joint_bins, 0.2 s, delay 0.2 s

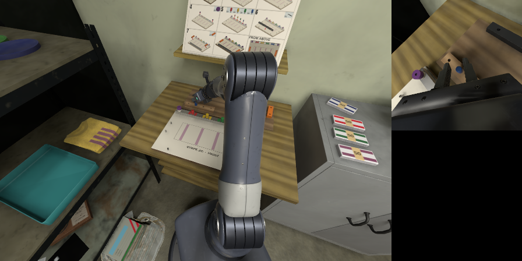R joints 15 40 81 54 32 103, 676 -66 74, 66 26 -70, 37 -93 0, 29. Torso joints 379. Base. Camera 16 131 601, 63 -18 -76, -28 -96 0

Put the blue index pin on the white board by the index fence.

128 133 130 137 125 117 68 128 128 128 128
